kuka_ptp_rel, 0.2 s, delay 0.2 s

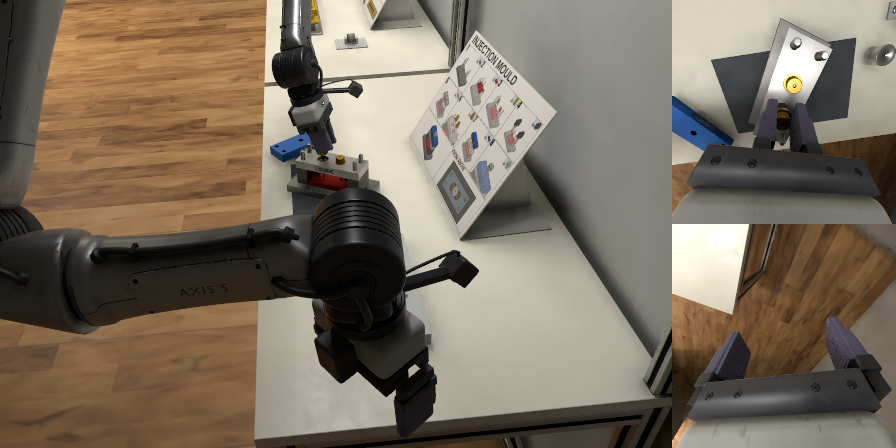R joints -20 35 11 115 38 -92 141, 308 -429 275, 9 4 -100, 71 -70 3, 94. L joints 13 58 -96 110 -11 -50 -87, 159 297 121, 29 -3 -96, -12 -99 0, 19. Torso joints 754. Base. Camera 327 -777 738, -11 78 -61, 99 11 -4

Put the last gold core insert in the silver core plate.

L: PTP_REL {A1 -0.10, A2 -0.32, A3 0.04, A4 -0.78, A5 -0.14, A6 0.43, A7 0.16}
L: GRIP(0.3)
